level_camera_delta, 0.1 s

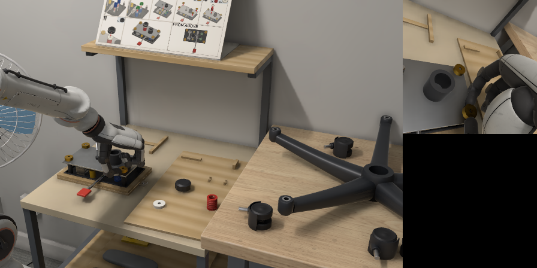R -220 729 1233, 3 100 3, 84 -4 55, 7, tips 18 45 154, 31 84 157, 9 63 103, -14 59 91, -31 57 82. Base. Camera 785, 0 44 90, 100 -1 0

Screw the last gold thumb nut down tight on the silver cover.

R500500500500500500493t509504498i495496498m500500500r500500500l500500500 B500500500
